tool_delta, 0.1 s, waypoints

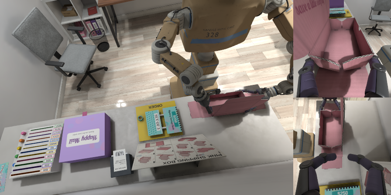R 267 773 318, 53 85 -1, 3 -3 -100, 26, tips 0 -21 130, 0 21 131. L 529 933 401, -88 47 -11, -12 1 99, 126, tips 0 73 146, 0 -76 145. Base. Camera 1767, -11 89 44, 99 12 0

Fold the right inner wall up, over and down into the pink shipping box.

R500501520500500499499t500500501i500500500 L495502503500500500490t500483504i500527508 B500500500
